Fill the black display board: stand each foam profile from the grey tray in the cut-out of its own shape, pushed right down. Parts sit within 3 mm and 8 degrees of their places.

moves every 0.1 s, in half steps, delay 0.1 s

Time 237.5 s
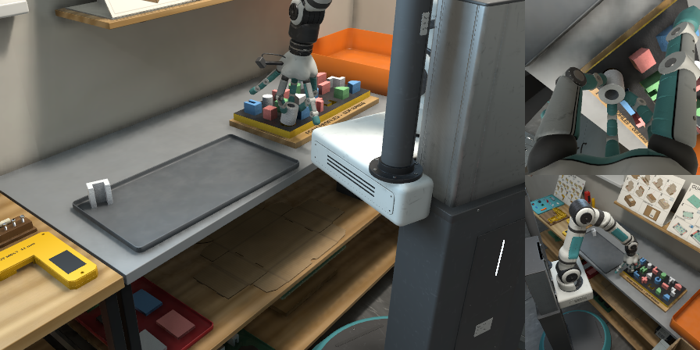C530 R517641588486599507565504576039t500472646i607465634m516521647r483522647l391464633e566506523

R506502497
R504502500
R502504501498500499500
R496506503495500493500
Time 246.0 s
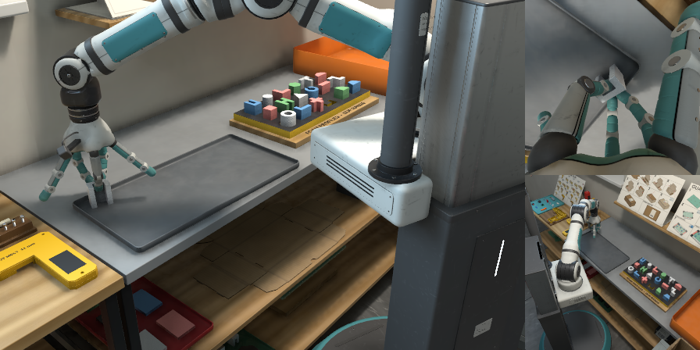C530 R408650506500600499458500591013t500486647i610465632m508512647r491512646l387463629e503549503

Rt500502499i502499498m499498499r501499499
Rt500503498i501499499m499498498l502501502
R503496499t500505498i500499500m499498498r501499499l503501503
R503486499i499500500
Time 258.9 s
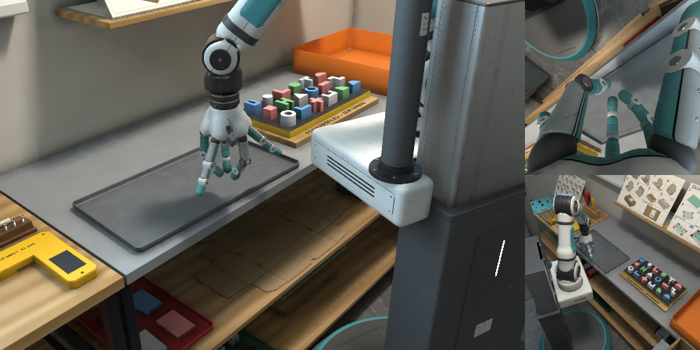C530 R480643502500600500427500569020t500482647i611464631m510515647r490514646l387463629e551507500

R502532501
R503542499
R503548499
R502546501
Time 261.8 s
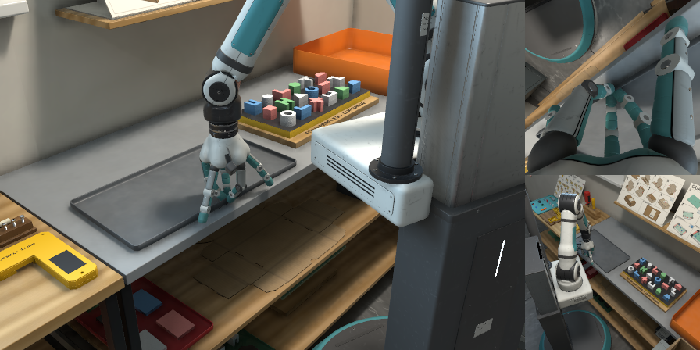C530 R477659504500600500427500569000t500491645i599468641m505505646r494505646l401468640e537514502

R463498535
R458498541
R453498545502502501500l503501501
R451498544
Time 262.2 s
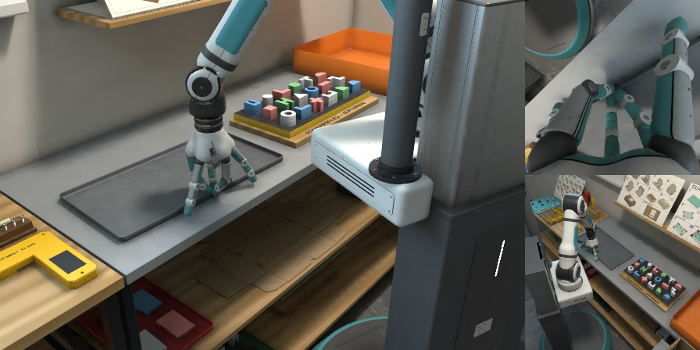C530 R467659513500600500428500569000t500491645i600468640m505505646r494505646l408470644e532517505

R451498544r514485486l503501501
R450498546
R450498546
R450498546
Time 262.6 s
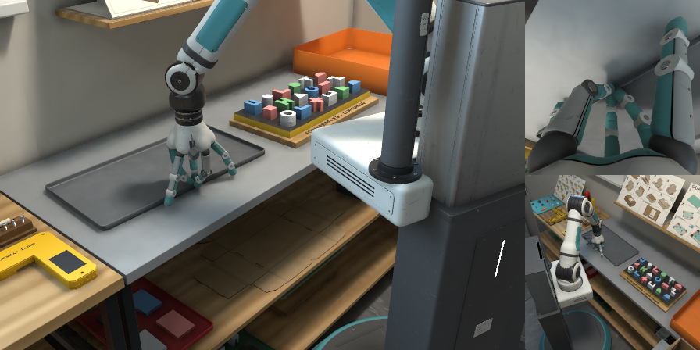C530 R457659521500600500428500569000t500491645i600468640m505505646r494505646l411471645e527521509

R450498546
R451498544
R454498543
R455498542
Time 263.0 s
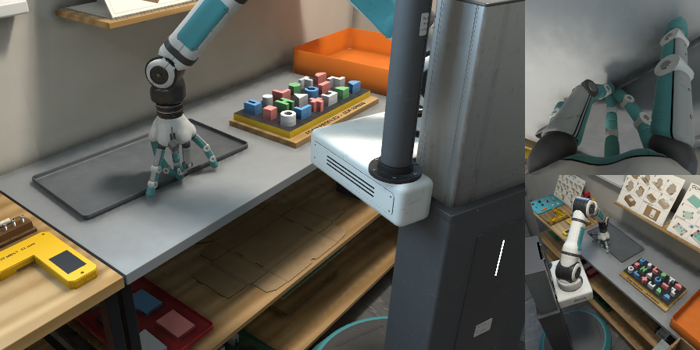C530 R445659532500600500428500569000t500491645i600468640m505505646r494505646l411471645e520529514

R462498536
R469498529
R478498520499502502500
R488498514
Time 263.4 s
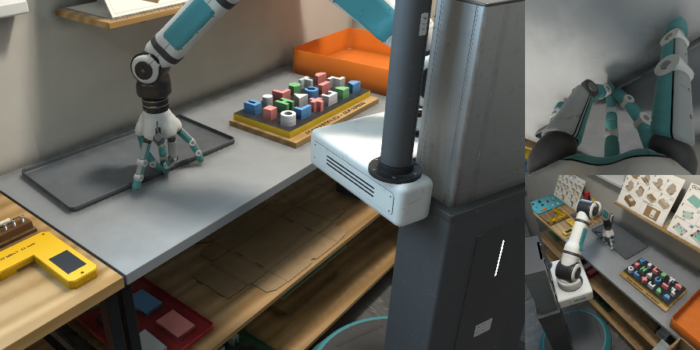C530 R437659539500600500428500570000t500491645i600468640m505505646r494505646l411471645e516534518

R494498506
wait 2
Rt500509495m493492494r508492494
Rt500499500m500499500r500499500
Rm500501500r500501500
Rm500500499
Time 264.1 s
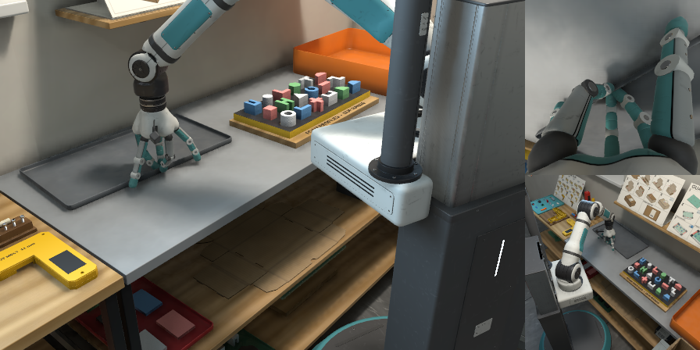C530 R436658540500600500429500570002t500490646i600468640m506505647r493505647l411471645e515535518

Rt500500499m500501499r500501499
Rt500499499m501501499r500501499
Rt500495500m503504500r498504500l498500499
Rt500490500i506498495m505508500r496508500l489496494
Rt500488501i505498496m506511500r494512500l484495491
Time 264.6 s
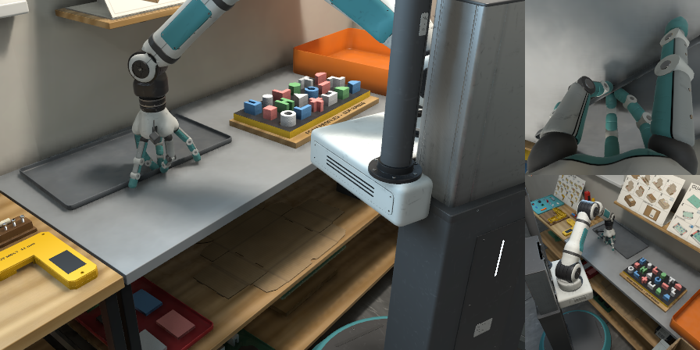C530 R436659540500600500429500570009t500486645i600468640m508508646r492508646l410471644e515535518

Rt500488501i510496492m507512501r493512501l487496492
Rt500489501m507511501r493511501l488496491
Rt500489500i507498494m507510500r493510500l491497493
Rt500489500m508511500r491512500
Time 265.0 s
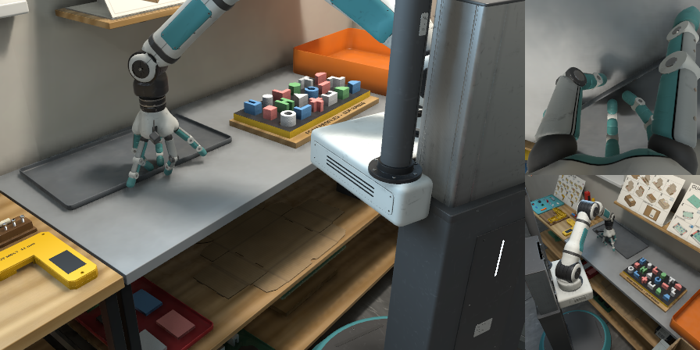C530 R436659540500600500429500570042t500469647i608465634m517522646r483522646l390464632e515535518

Rt500490500i504499496m507510500r492512500l497499497
Rt500494500i506498494r495507500
Rt500498500r498503500l498499498
R503488499i506498494l497499497
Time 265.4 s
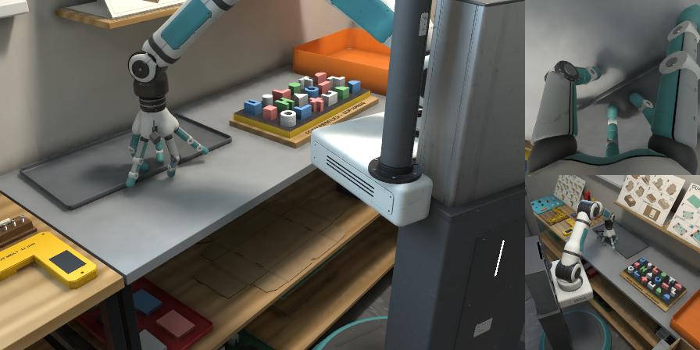C530 R436659540500600500429500570064t500460646i609465633m523531646r477532646l389464631e515535518

R503472499i504499496
R511452492i504499496l499500499
R528438478l499500499
R549434456
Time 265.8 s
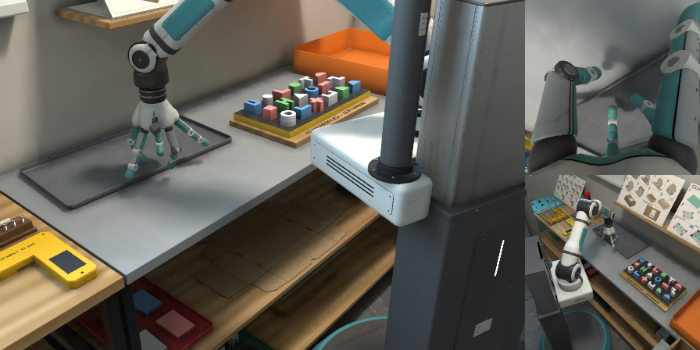C530 R437651538500600500429500570065t500460647i610465632m524532646r476532646l389464631e518531517

R574440435l498499498
R586450424
R584460425
R570472438
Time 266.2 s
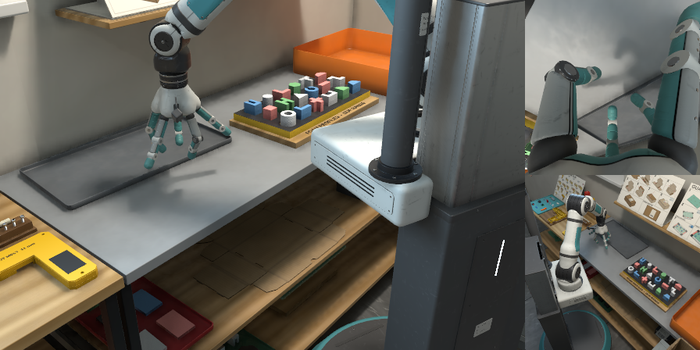C530 R455638523499600500429499570065t500460647i610465632m524532646r476532646l387463629e537514508

R548482458
R528490477
R512496491
hold
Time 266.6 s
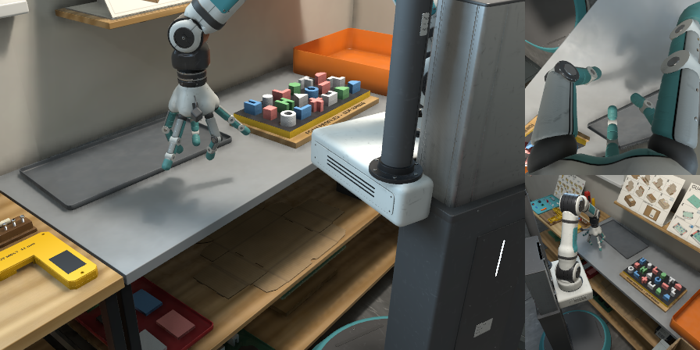C530 R462636516499600500429500570065t500460647i610465632m524532646r476532646l387463629e543511505

hold
hold
hold
hold
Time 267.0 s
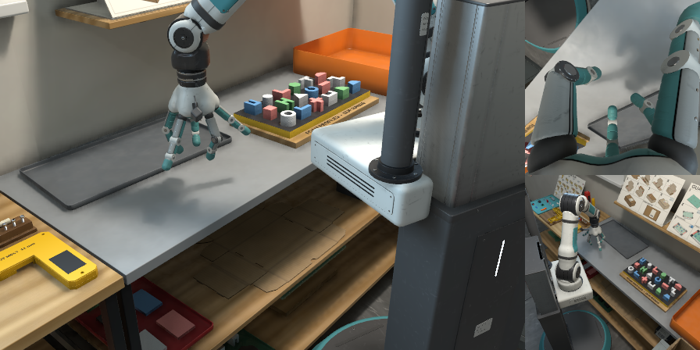C530 R462636517500600500429500570065t500460647i610465632m524532646r476532646l387463629e543511505

hold
hold
hold
hold
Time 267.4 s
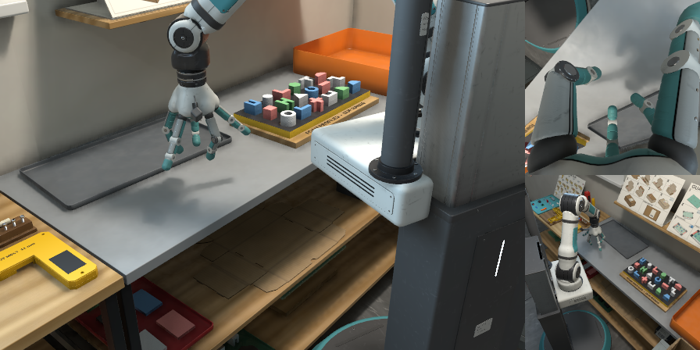C530 R462636517500600500429500570065t500460647i610465632m524532646r476532646l387463629e543511505

hold
hold
hold
hold
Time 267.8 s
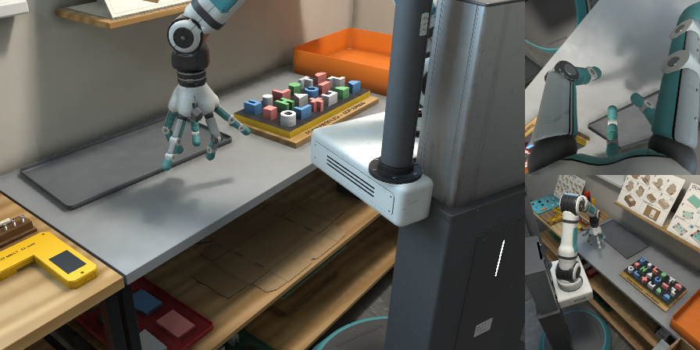C530 R462636517500600500429500570065t500460647i610465632m524532646r476532646l387463629e543511505

done
